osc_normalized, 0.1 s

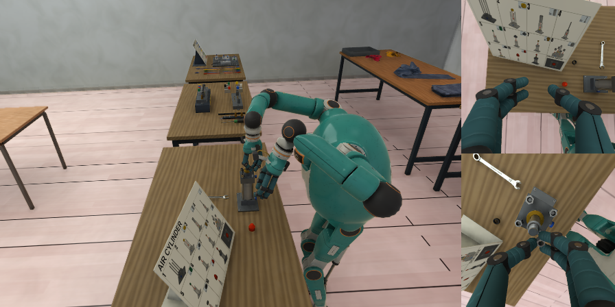R 384 115 219, 1 -1 -100, -74 -68 0, 1, tips 0 -9 145, 12 9 146, -12 9 147. L 332 421 336, 42 8 -91, 16 -99 -2, 30, tips 0 24 146, 12 -23 147, -12 -23 147. Base. Camera 286 1203 940, 15 -85 -51, -99 -15 -3

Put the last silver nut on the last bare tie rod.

[0.000, 0.000, 0.000, 0.000, 0.000, 0.000, 0.99, 0.000, 0.000, 0.000, 0.000, 0.000, 0.000, 0.000, 0.000, 0.000, 0.000, 0.000, 0.000, 0.000, 0.000, 0.000, 0.52, 0.000, 0.000, 0.000, 0.000, 0.000, 0.000, 0.000, 0.000, 0.000, 0.000, 0.000, 0.000]
